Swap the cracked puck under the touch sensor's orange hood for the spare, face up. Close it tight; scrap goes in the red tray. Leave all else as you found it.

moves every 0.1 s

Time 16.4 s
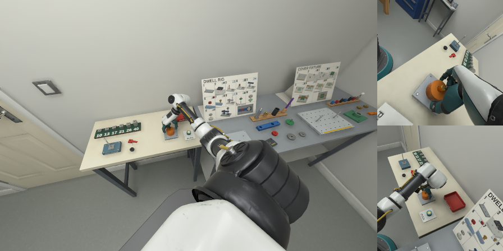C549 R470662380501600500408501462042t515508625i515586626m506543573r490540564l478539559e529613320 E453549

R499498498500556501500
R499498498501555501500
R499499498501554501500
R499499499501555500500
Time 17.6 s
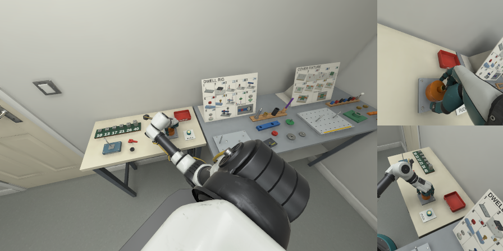C549 R470662380498600499532501595042t515508625i515586626m506543574r490540566l478539559e508627294 E453549

R499498499500558498500
R499498499500558498500
R499497499500557498500
R499497498500555499500
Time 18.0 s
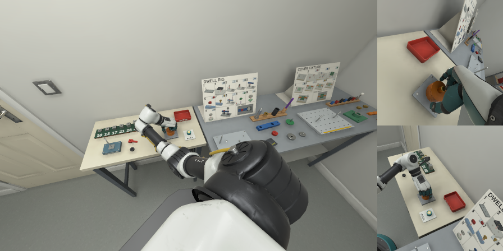C549 R470662380499600500593501536042t515508625i515586626m506544574r490540566l478539559e492616304 E453549

R500497498499553499500
R500497498499543499500
R500497498499524499500
hold
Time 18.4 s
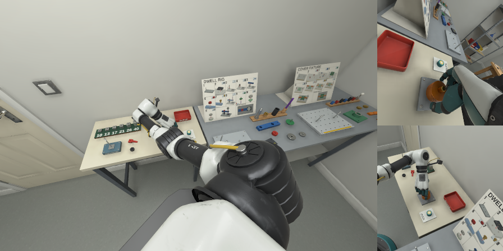C549 R470662380500600500598500480042t515508625i515586626m506544574r490540566l478539559e484601316 E453549

hold
R500498498500500500500
R500498498
Rt500503500i500497500
Rt500511500i500490500
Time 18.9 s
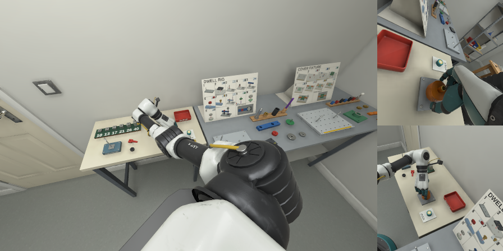C549 R470662380500600500598500480040t515509625i515584626m506543574r490540566l478539559e483601316 E453549

Ri500490500
Rt500502500i500498500
R500498498500499500500t501512498i501487498m500500498r500500499l501501499
Rt502527494i503473494m500500497r500500497l501501497
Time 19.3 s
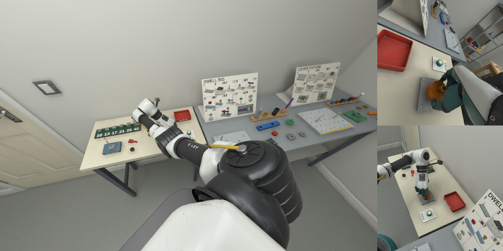C549 R470662380500600500598500480031t515515625i515579626m506543574r490540566l478539559e483601316 E453549

R500498499500497500500t503537489i504464488m500500497
R500498499500483500500i504465489m500500497r500500497
R500497499500466501500t503537489i505463488m500500497r500500497l500500498
R501497498500452501500t502534490i506466490m500500497l500500498
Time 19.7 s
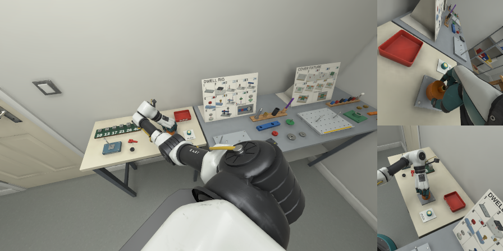C549 R470662380499600499600501510029t515517624i514577625m506544569r490540561l479540555e486607311 E453549

R501497498501445500500t501530492i505469492m500500497r500500497l500501498
R500497498501443500500t501526494i504474494m500500497r500500497l501501498
R500497499501442500500t500522495i502478495m500500497l500501498
R501497499500442500500t500519496i502480496m500500497r500501497l500501498
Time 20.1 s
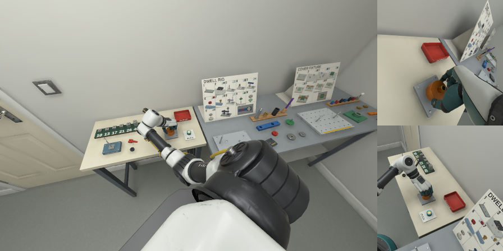C549 R470662380500600499565501576029t515517624i515578625m506544566r490540558l479541553e499623297 E453549

R501497499501441500500t500517497i502482497m500500497l500501498
R500497499501441500500i502483497m500501498
R500497499501442500500t499519497i503482497r499501499
R500497499500441501500t499522496i503478496m500501499
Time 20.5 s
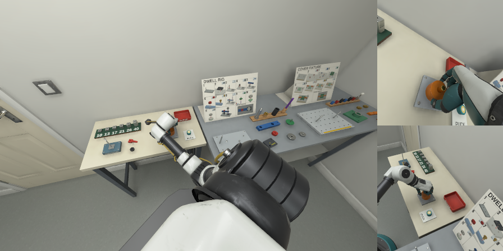C549 R470662380501600500491500600030t516516625i515578625m506544563r490542556l479542551e517629292 E453549

R500496499500441501500t499525495i503476495r499502499
R500496499500441501500t500526494i503475494
R500496499500442501500t500525494
R500496499499444501500
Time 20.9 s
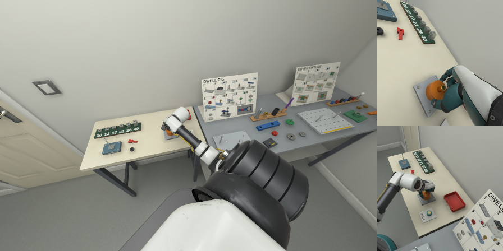C549 R470661380501600501423500564030t515517624i516578626m506545563r489543556l478542551e535626301 E453549

R500496499499445501500
R500496499499446501500
R500496500499447501500
R500495500499446500500
